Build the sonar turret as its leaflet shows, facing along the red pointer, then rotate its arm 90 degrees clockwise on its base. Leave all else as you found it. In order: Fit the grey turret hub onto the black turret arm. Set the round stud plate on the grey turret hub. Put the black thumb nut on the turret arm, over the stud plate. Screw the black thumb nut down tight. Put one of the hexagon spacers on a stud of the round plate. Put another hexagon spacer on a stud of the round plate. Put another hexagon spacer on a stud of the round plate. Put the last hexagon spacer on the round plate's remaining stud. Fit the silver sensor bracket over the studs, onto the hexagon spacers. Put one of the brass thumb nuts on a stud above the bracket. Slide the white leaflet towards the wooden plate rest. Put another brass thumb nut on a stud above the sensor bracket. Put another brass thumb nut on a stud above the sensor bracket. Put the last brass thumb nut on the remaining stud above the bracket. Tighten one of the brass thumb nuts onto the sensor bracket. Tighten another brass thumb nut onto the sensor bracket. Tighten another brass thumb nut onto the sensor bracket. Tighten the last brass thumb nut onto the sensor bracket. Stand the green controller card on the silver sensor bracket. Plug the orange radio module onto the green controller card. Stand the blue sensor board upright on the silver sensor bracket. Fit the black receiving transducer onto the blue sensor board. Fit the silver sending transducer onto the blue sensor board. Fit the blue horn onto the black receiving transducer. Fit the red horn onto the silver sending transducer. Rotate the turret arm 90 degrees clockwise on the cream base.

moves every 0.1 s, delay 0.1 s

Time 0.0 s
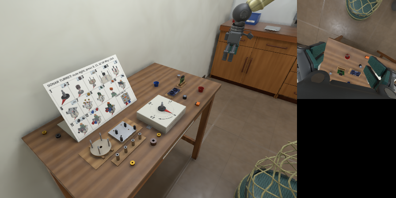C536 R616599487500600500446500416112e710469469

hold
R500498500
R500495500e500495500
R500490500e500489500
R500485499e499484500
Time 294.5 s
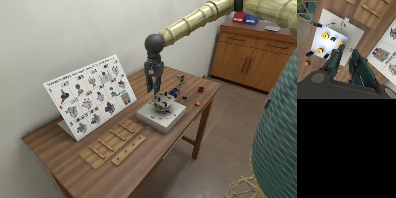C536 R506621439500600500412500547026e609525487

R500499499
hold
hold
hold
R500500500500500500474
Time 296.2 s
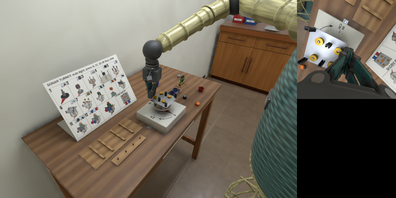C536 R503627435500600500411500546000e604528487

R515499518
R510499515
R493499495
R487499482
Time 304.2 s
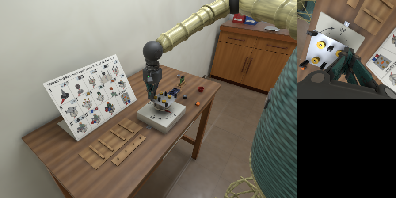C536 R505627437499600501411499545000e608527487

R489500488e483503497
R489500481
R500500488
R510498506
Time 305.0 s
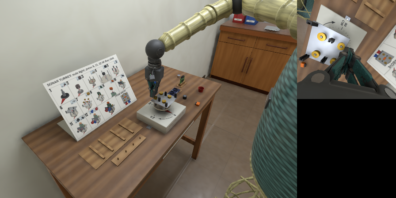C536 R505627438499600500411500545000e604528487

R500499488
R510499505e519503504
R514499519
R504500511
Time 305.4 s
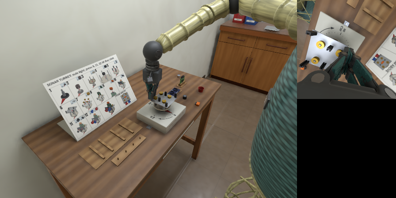C536 R505626436500600501411499545000e608528487

R490502491
R490501483
R500499488
R510498505
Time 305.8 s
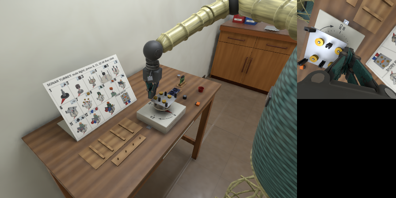C536 R504627435500600500411500545000e603528486

R514498521
R510500520
R501501509
R495500498
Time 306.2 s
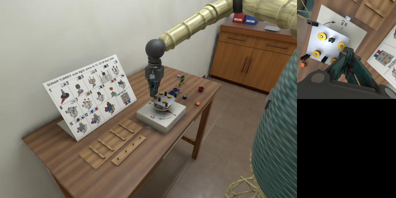C536 R507627439500600500411500545000e608527488

R494499493
hold
hold
hold
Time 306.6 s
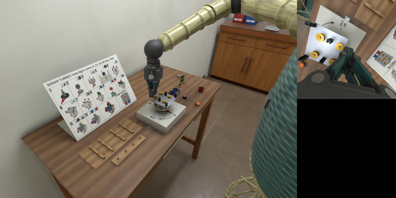C536 R505627438500600500411500545000e607527487

hold
hold
hold
hold
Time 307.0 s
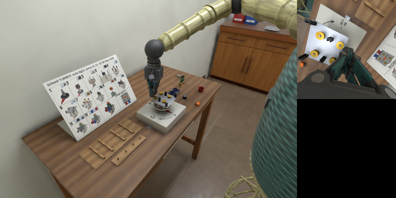C536 R505627439500600500411500545000e607527487

hold
R501490501e505499501
R500480499500497500500
R499478496500483500500
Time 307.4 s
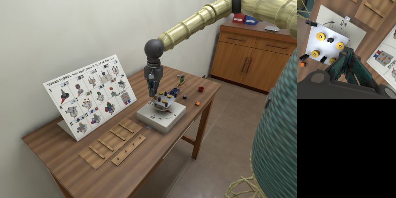C536 R505625439500600500411500545000e608527487

R499482494500468500500
R499489493500456500500e500494500
R498494493500450500500e496499499
R498498493500449500500
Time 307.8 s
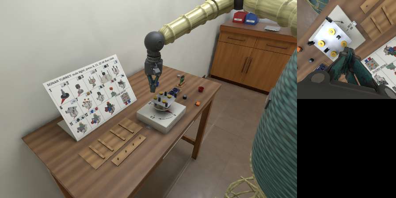C536 R505618437499600500400499504000e608523487

R498498492500448500500
R499497492500448500500
R499497492500448500500e496498499
R499500493500451500500e495501499
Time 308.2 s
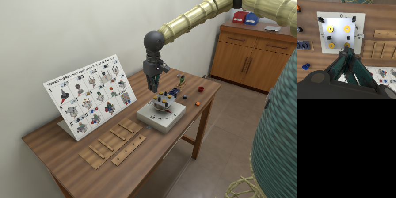C536 R504617434499600500426499433000e606521487

R499504494500455500500e495501499
R499508495500467500500e494501499
R499512496500480500500e494505499
R499509498500490500500e498506500
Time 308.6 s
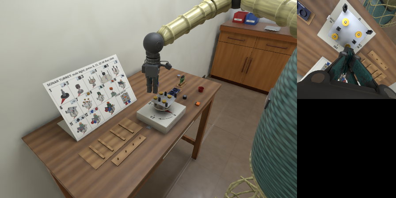C536 R504618431500600499481499402000e604522486

Re499503500
R500500500
hold
hold
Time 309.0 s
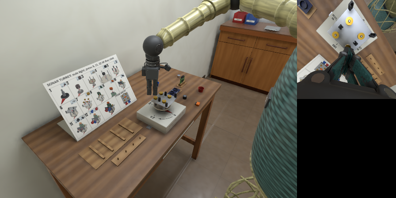C536 R504620431500600499490499400000e603523486

hold
R500499500501500500526
hold
hold
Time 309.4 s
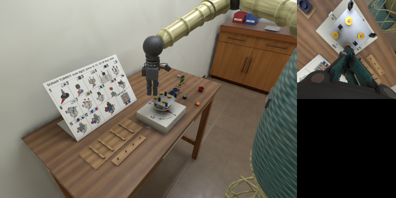C536 R504621431500600500490500401005e603523486

hold
R499502499
R500507500
R500511500
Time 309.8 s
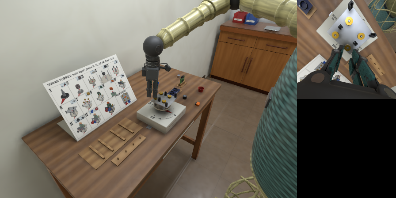C536 R504621431500600500490500401026e602523486

R500511500
R500509499
R500505499
R500502499
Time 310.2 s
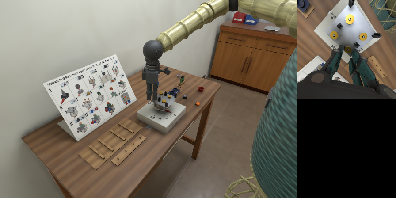C536 R504626431500600500490500401026e601525486

hold
hold
R500500500500500500474
hold
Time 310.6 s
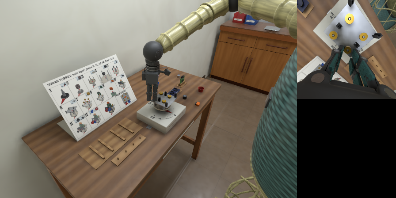C536 R504626431500600500490500401026e601525486

hold
hold
R500499499500501500500
R500499499500506500500
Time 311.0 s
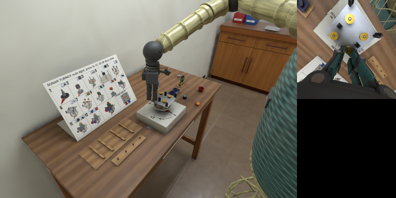C536 R504626431500600500490500401019e601525486

R500499500500511500500
R500499500500513500500
R500499500500512500500e503503501
R500499500500509500500
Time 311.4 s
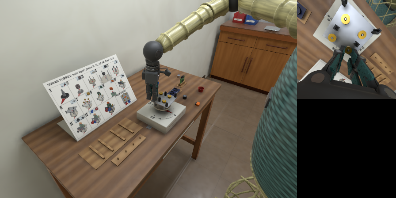C536 R504626432500600500475500403019e602525486

R500499499500506500500
R500499499500505500500
R500499499500505500500
R500499499500505500500
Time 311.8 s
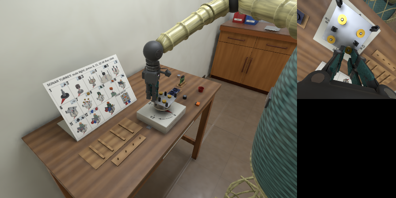C536 R504626432500600500467500406019e602526486

R500499499500505500500
R500500499500500500500
hold
hold
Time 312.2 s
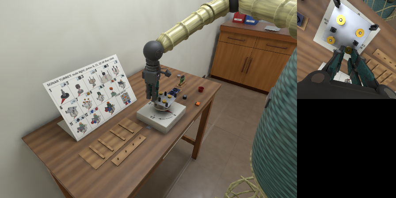C536 R504626432500600500464500407019e602526486

hold
hold
R500500499500500500514
R500500499500500500507
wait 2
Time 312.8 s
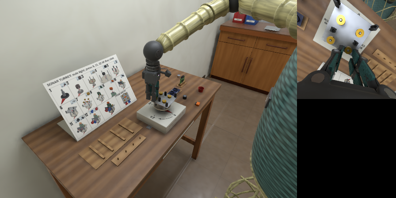C536 R504626432500600500465500406026e602526486

R500499500
R500493500
R500483500
R503471504500503500500
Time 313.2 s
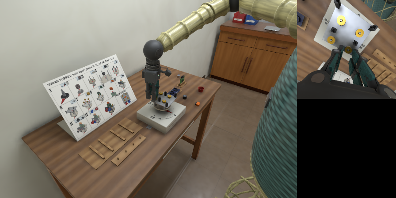C536 R504623432500600500465500406026e603524487

R508461511500507500500
R517468526500516500500e536489505
R528488542500526500500e546500505
R533506552500532500500e553507505
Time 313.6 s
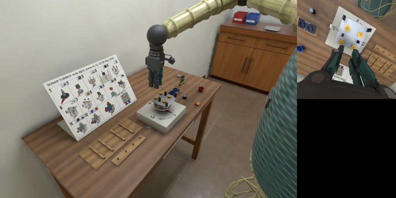C536 R510611440499600500449500414026e612519488

R534513555500534500500e550510502
R534515553500534499500e546510500
R533515551500534499500e545509499
R533514551500534500500e541509497
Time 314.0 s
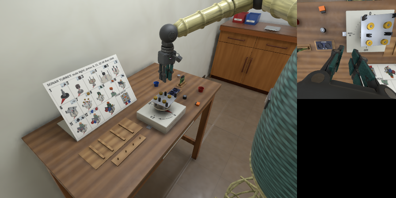C536 R524617463500600500414500450026e634523489

R534516552500533500500
R534516552500533500500
R533515552501534500500
R533515551501534500500
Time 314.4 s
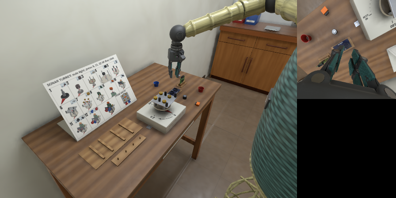C536 R539623486499600499400499498026e651526487

R533514550501533500500
R532513548500531499500
R529512544500528499500
R523510535501522500500e514506497
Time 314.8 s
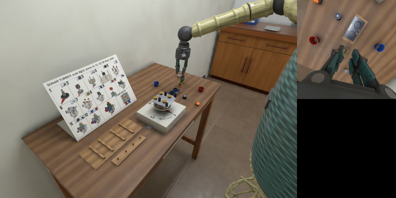C536 R554630508500600499411500545026e662528484

R515506524501515500500e510505498
R508502512501508500500
R502500504501503500500
hold
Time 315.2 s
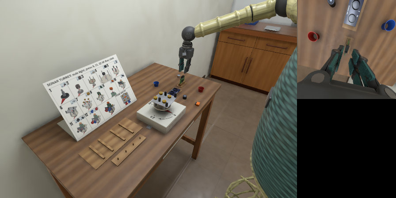C536 R560632517500600500422500562026e666530483

hold
hold
R500499499
R500501499500500500508
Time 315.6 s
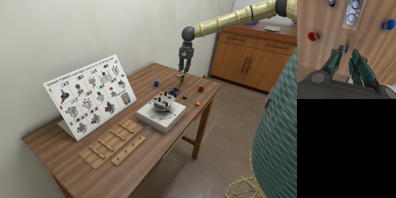C536 R560632517500600500421500562026e666530483

R498507497
R497514495
R497519495500499500500
R498520497
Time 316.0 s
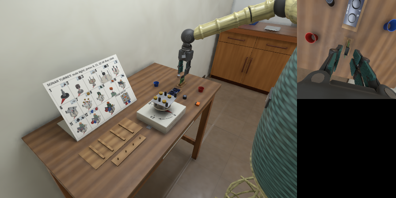C536 R559637516500600500421500562034e665531484

R498517499
R499512499
R500505499
hold
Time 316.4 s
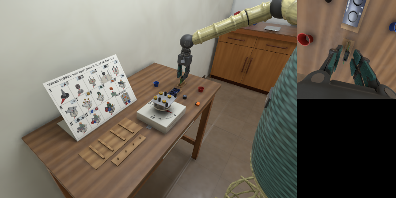C536 R558644515500600500421500561034e662532484

hold
hold
R500500500500500500466
hold
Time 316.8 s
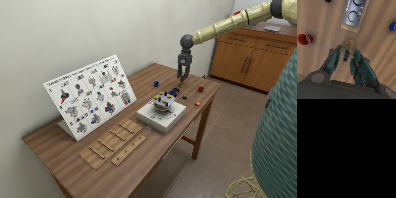C536 R558643516500600500421500561033e662532484

R500499499
hold
hold
hold
R500497499
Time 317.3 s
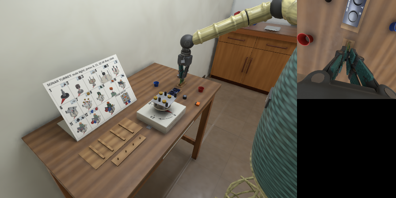C536 R558643516500600500421500561011e662532484

R500489499
R499478499
R498465495
R494457487
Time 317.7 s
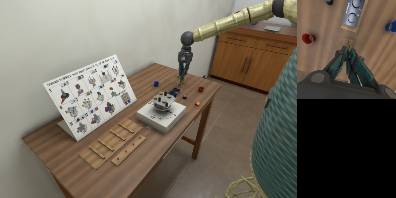C536 R558635515499600500421499561011e665530484

R487457473
R480462460500499499500e500493500
R476470451e490495503
R474477446e485495504
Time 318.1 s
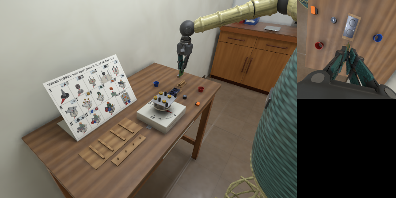C536 R552620503499600501421499561011e666527483

R473480446
R474480446499499500500
R473478446
R473479445500499500500
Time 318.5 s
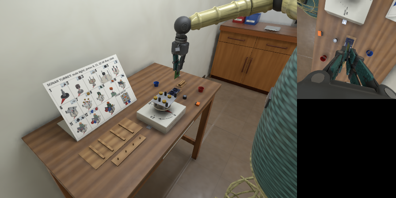C536 R541611480500600500420500560011e659524485

R473478445500499500500e466491505
R473478445499499500500e465492505
R474479446499499500500e460489503
R474480447e458487502
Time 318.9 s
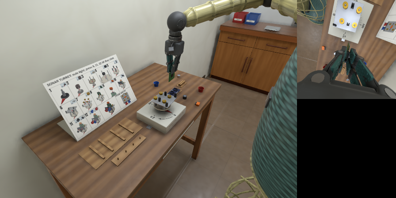C536 R529602457500600501419500559011e645520487

R474482447499499500500e454488500
R475487450e455489499
R482503464500499500500e465497499
R490517479e478505500
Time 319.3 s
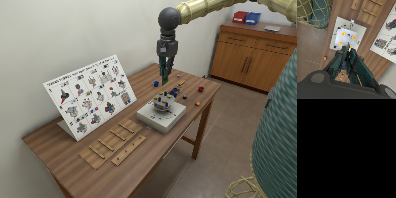C536 R518596434500600501418500558011e622514488

R496521491e490509501
R500518498
R500513500
R499508499
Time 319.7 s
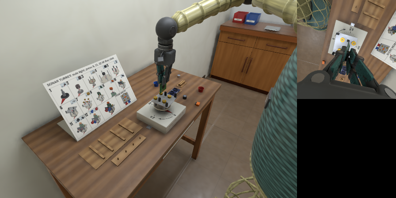C536 R517604432500600500418500558011e619517488

R500506499
R500504500
R501503500
R500502500
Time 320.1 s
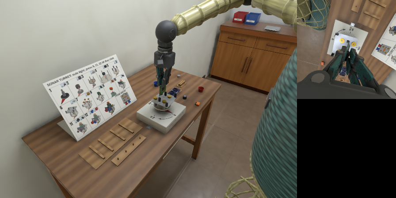C536 R517606432500600500418500558011e619518488

R500501500
hold
R500500499
hold
hold
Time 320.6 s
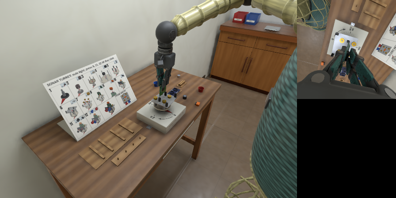C536 R517607432500600500418500558011e619518488

hold
R500500499502500499500
R499501498506499497500
R499503497506499497500
R499504497
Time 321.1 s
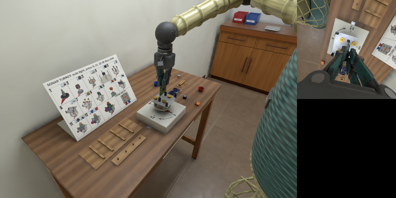C536 R517607432502600504418499557011e616518488

R500503499501500499500
R500501499
R499500498
hold
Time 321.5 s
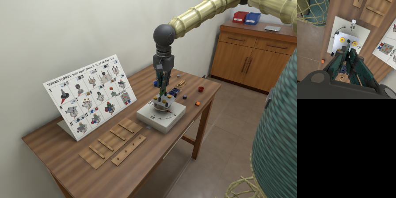C536 R517608431504600507418499557011e613517487

R500501499499500501500
R501503501498500502500
R501504502497500502500
R501504502497500502500
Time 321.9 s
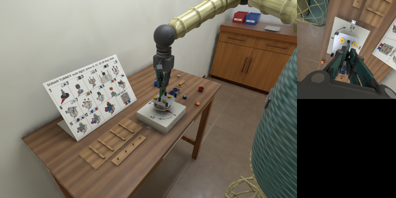C536 R517609431502600506418499557011e614518488

R501504502497500502500
R501504501498500502500
R501505500
R500506500
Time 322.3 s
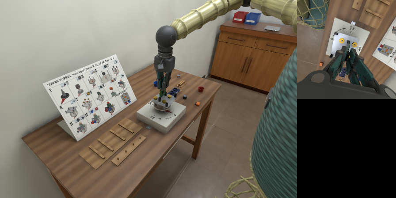C536 R517611432499600502418498557011e618520488

R499506500
R500505499
R500504499
R500504499
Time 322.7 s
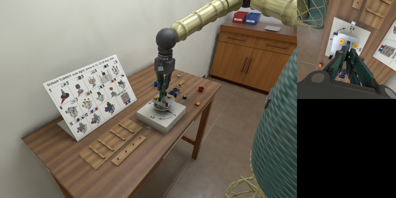C536 R517613432499600502418499557011e617521488

R500504500
R500504500
hold
hold
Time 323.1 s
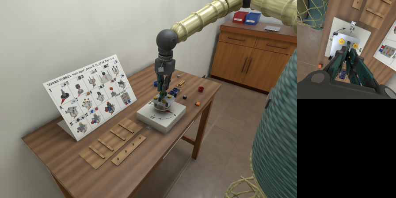C536 R517614432499600501418498557011e618521488

R499500500500500500500
hold
hold
hold
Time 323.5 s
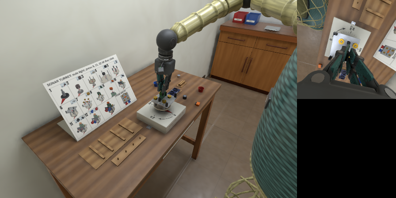C536 R517614432499600501418499557011e618521488

hold
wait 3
R500500499500500500519
hold
hold
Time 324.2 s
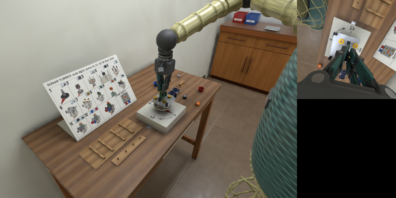C536 R517614432499600501418499557012e618521488

hold
R500499500
R500493500
R501484500500501500500
